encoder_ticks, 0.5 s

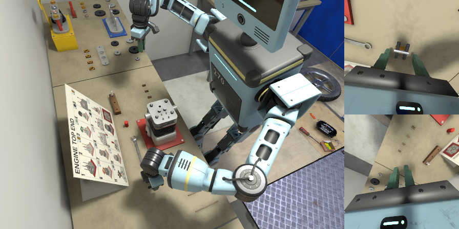R joints 125 66 -86 116 -75 104 -83, 398 -329 282, 0 1 -100, 70 71 0, 15. L joints 99 38 -93 83 -96 80 47, 550 239 50, 0 0 -100, -2 100 0, 59. Torso joints 469. Base. Camera 653 502 920, -30 -51 -81, -91 40 8
3472,2805,1069,3371,1200,3231,1099,15,3176,2482,987,2993,953,2962,2582,59,469,0,0,2048

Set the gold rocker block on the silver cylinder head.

3472,2804,1069,3371,1200,3231,1099,15,3164,2478,983,2985,945,2950,2579,59,469,0,0,2048
